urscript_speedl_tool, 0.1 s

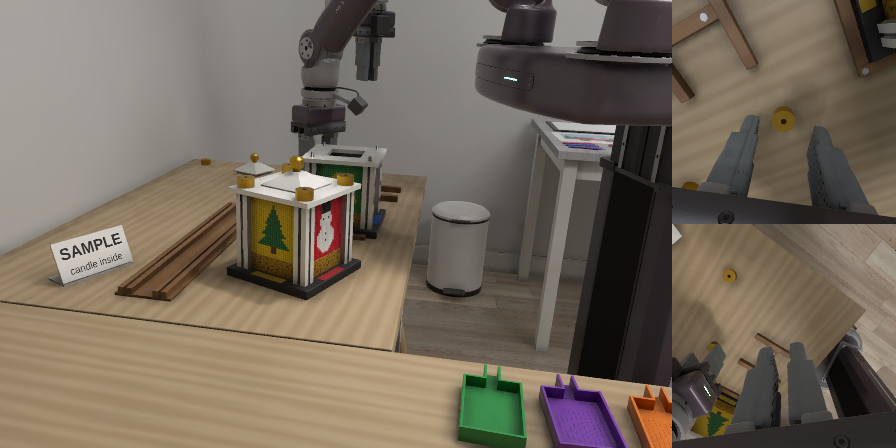R 66 95 1250, 0 100 0, 83 0 56, 13. L -27 265 1113, -1 100 0, -73 -1 -68, 42. Base. Camera 314, 1 32 95, 100 -3 0

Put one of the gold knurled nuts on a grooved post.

speedl(in_tool([0.000, 0.000, 0.000, 0.00, 0.00, 0.00]), a=5) # right
rq_move(220) # right
speedl(in_tool([-0.003, -0.003, 0.004, 0.04, 0.00, 0.03]), a=5) # left
rq_move(141) # left
set_base([0.000, 0.000, 0.00])
